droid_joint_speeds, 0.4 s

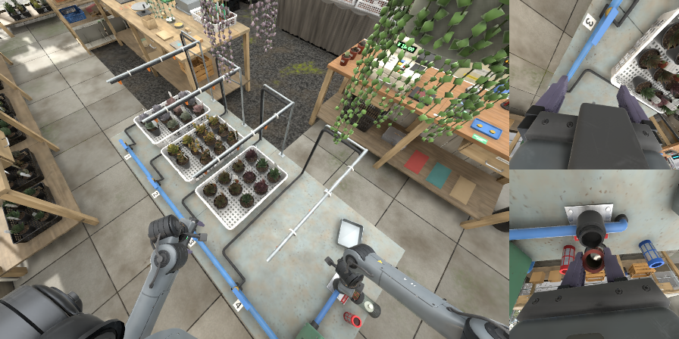R joints 55 38 -110 82 -70 -34 -113, 322 -360 103, -11 -43 -90, 97 -25 0, 35. L joints -34 -5 5 134 37 -96 49, 234 289 250, 9 -8 -99, 99 5 9, 94. Torso joints 687. Base. Camera 220 26 1003, 45 19 -87, 40 -92 0

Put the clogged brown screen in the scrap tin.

[0.09, -0.06, 0.01, 0.12, -0.18, 0.03, 0.19, 0.72, 0.00, 0.00, 0.00, 0.00, 0.00, 0.00, 0.00, 0.00, 0.001, 0.000, 0.000, 0.000]
